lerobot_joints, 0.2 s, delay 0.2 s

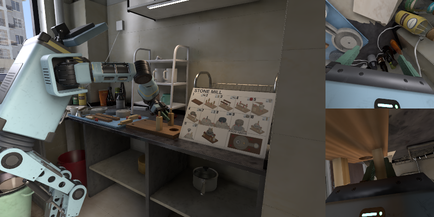R joints 125 28 -128 80 -117 96 -41, 597 -385 65, 11 -81 -58, 99 14 0, 27. L joints 131 89 -79 110 82 -92 -20, 460 530 280, 39 14 -91, 57 74 36, 110. Torso joints 372. Base. Camera -278 -1169 363, 71 68 -19, 70 -72 1
{"right_j1.pos": 124.5, "right_j2.pos": 27.8, "right_j3.pos": -127.9, "right_j4.pos": 79.8, "right_j5.pos": -117.1, "right_j6.pos": 95.8, "right_j7.pos": -40.6, "right_grip.pos": 25, "left_j1.pos": 130.6, "left_j2.pos": 88.7, "left_j3.pos": -78.7, "left_j4.pos": 110.1, "left_j5.pos": 81.9, "left_j6.pos": -92.0, "left_j7.pos": -20.2, "left_grip.pos": 100, "t1.pos": 372.2, "forward.pos": 0.0, "left.pos": 0.0, "turn_left.pos": 0.0}

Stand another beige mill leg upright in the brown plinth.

{"right_j1.pos": 124.5, "right_j2.pos": 28.1, "right_j3.pos": -127.5, "right_j4.pos": 79.8, "right_j5.pos": -115.9, "right_j6.pos": 95.3, "right_j7.pos": -41.8, "right_grip.pos": 42, "left_j1.pos": 130.6, "left_j2.pos": 88.7, "left_j3.pos": -78.7, "left_j4.pos": 110.1, "left_j5.pos": 81.9, "left_j6.pos": -92.0, "left_j7.pos": -20.2, "left_grip.pos": 100, "t1.pos": 372.1, "forward.pos": 0.0, "left.pos": 0.0, "turn_left.pos": 0.0}
